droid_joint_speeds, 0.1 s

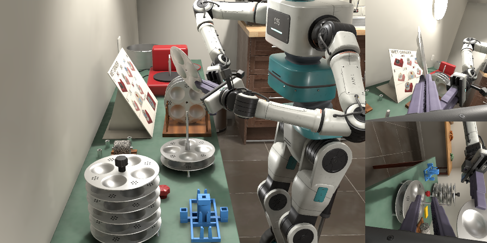R joints 95 32 -132 124 -39 -28 -136, 400 74 957, 35 86 -38, 34 26 90, 24. L joints 10 54 -15 109 -44 50 -52, 456 137 1071, 29 -96 -3, -87 -27 42, 2. Torso joints 397. Base. Camera 752 1470 1495, -16 -91 -38, -98 18 -2

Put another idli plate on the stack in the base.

[0.69, 0.30, 0.04, -0.15, 0.07, 1.40, 0.22, 0.81, -0.71, 0.12, 0.32, 0.30, 0.41, -0.54, 0.43, 1.00, 0.000, 0.000, 0.000, 0.00]
